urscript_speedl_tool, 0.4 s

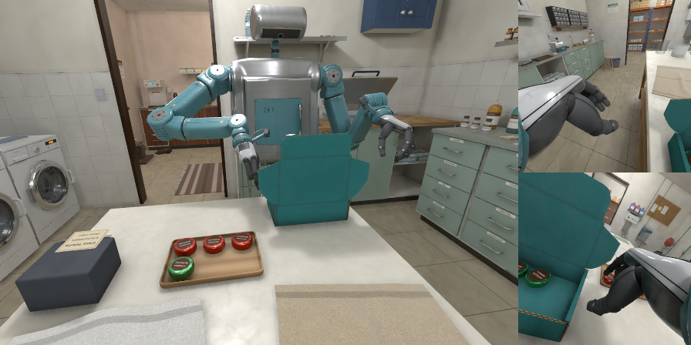R -6 280 648, 31 91 -29, -8 -28 -96, 41, tips 15 8 125, 15 86 126, 6 44 74. L 403 209 695, -37 79 -50, -73 8 68, 32, tips 15 -23 125, 21 -70 125, 4 -70 125. Base. Camera 384, -1 35 94, 100 2 0

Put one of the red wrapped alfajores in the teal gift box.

speedl(in_tool([-0.092, 0.036, -0.023, 0.09, -0.22, -0.67]), a=5) # right
rq_move(144) # right
set_thumb([0.000, 0.000, 0.000]) # right
set_index([0.000, 0.000, 0.000]) # right
set_middle([0.000, 0.000, 0.000]) # right
speedl(in_tool([0.000, 0.000, 0.000, 0.00, 0.00, 0.00]), a=5) # left
rq_move(171) # left
set_thumb([0.000, 0.000, 0.000]) # left
set_index([0.000, 0.000, 0.000]) # left
set_middle([0.000, 0.000, 0.000]) # left
set_base([0.000, 0.000, 0.000])
